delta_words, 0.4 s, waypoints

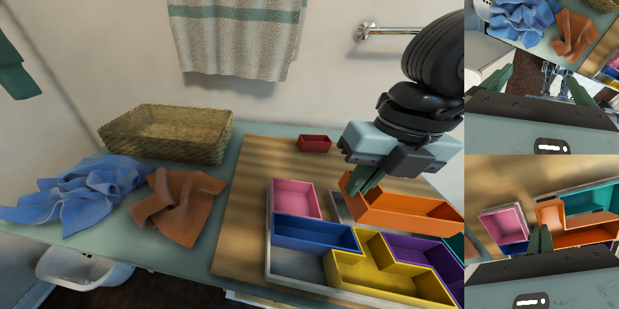R 224 225 178, -1 100 0, 98 1 -19, 2. L -264 41 157, 0 100 0, 100 0 0, 110. Base. Camera 328, 0 63 78, 100 0 0

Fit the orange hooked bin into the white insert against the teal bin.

R left 1 down 5 tipaway 0 close 2 L right 0 B500500500
